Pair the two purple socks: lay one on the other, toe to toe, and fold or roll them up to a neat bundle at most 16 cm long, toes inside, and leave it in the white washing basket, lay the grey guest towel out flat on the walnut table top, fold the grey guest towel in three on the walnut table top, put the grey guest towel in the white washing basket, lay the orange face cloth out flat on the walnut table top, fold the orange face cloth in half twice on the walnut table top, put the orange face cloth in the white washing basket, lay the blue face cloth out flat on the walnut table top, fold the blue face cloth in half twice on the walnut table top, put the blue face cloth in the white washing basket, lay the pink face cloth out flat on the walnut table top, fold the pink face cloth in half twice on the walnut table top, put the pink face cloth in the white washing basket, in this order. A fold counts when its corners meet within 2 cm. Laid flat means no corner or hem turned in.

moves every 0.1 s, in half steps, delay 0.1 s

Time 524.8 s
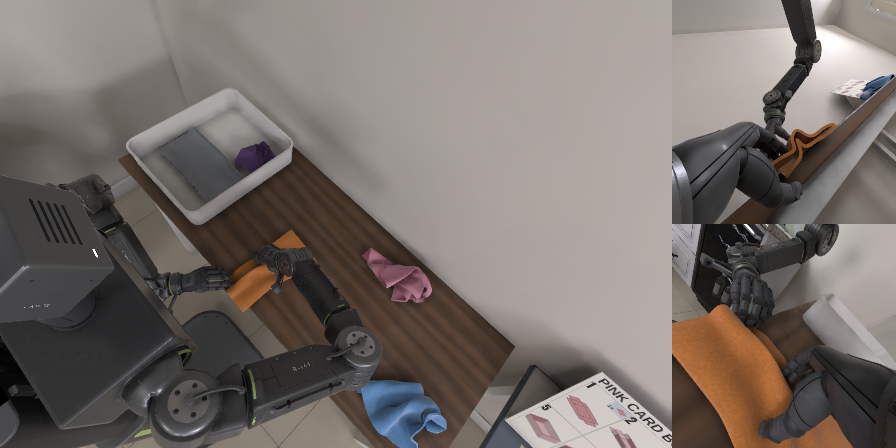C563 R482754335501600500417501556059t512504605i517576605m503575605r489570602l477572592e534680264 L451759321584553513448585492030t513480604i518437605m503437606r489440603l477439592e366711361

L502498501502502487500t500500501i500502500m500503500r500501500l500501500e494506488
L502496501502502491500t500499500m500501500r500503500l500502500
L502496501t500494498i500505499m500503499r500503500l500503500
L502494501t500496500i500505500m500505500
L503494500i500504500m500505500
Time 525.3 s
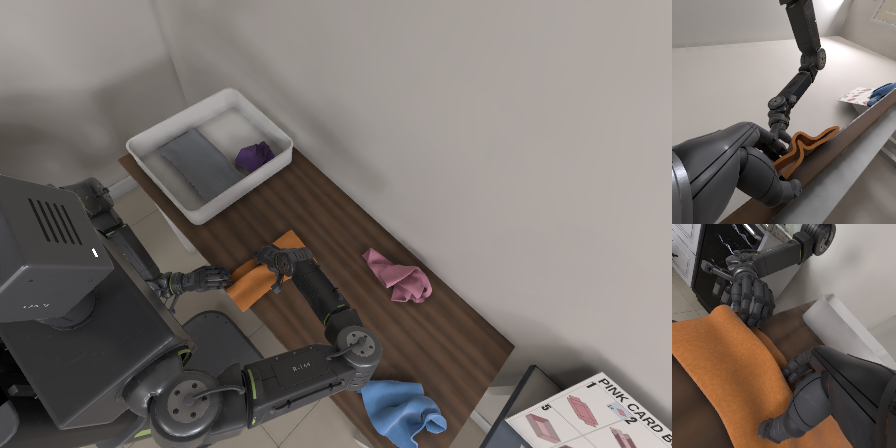C563 R482754335501600500417501556059t512504605i517576605m503575605r489570602l477572592e534680264 L452758322587547512453588494021t513476604i518442605m503442605r489444603l477443592e365711360

L501494498t500499501i500504500m500505500r500503500l500503500
L501494498t499500500m500502500
L501492498t500495498i500503499m500502499r500504500l500504500
Lt501489497i500506499m500503499r500504500l500504500
L501494498t501486496i500507498m500504499
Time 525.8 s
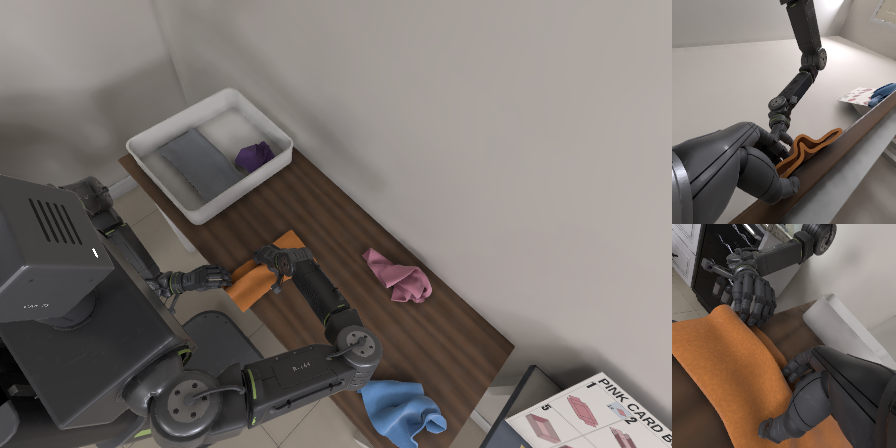C563 R482754335501600500417501556059t512504605i517576605m503575605r489570602l477572592e534680264 L452757322587547512453588494010t514470603i518448604m503446605r489449603l476448592e365711360

Lt500492498i500504499
Lr500501500l500501500
Lt500495498i500504499m500502499r500501500
Lt500493498i500505499l500501500
Lt500492498m500503500r500501500
hold
Lt500491497i499506498m500503499r500502500l500502500
Li499507498m500503499
Lt500491497r500502499
L502498501
Lm501503499
Lt500490496i500507498r500501500l501501500
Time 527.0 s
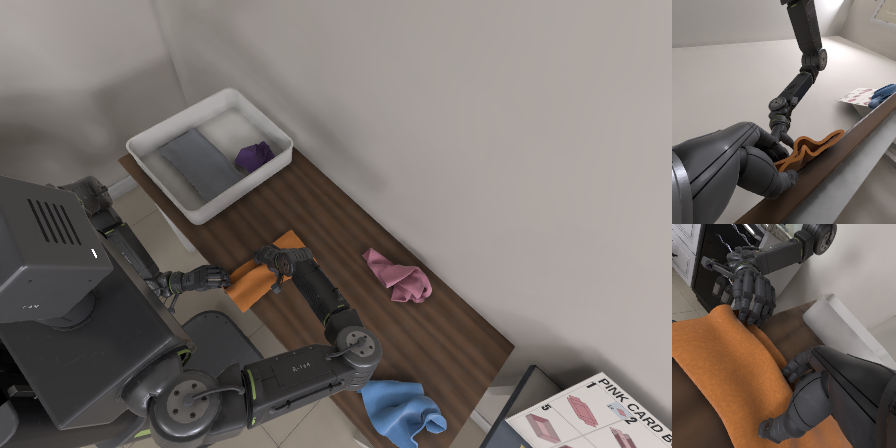C563 R482754335501600500417501556059t512504605i517576605m503575605r489570602l477572592e534680264 L452756321587547512453588493005t514467603i518450605m504450605r489453602l477452592e365711361

hold
Lm500503499
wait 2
R500498497t500499500m500501500r500501500l500501500
R500492497t500498500i500501500m500502500r500504500l500503500 Li499507498m500503499r500501500
R500482497500500500500t500495500i500504500m500505500r500509500l500506499
R501474496502502501500t500497500i500502500m500503500r500507500l500505499
R502470494502504504500l500504499 Lt500489496m500503499l500501500
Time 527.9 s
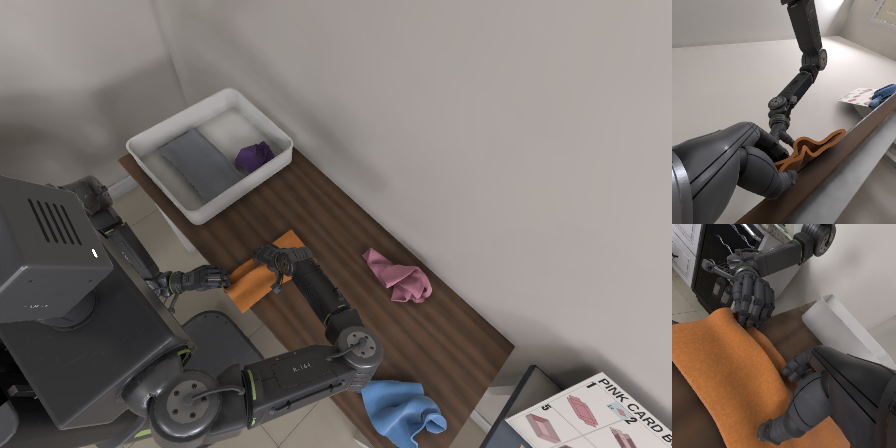C563 R482751335501600500417501556066t512500605i517578606m503579605r489577602l476578591e534679264 L452756321587547512453588493005t514467603i517450605m503450605r489454602l477452592e365711361

R503470492504504505500t500501500i500498500m500498500r500499500l501500500
R504472491504504505500t500502500i500499500m501499500l500499500
R506476489505506506500t501507500i500497500m501498500r500497500l500498501
R506480482506510509500t500503500m500497500
R507482475507514510500t500502500m500498500r500497500l500499500
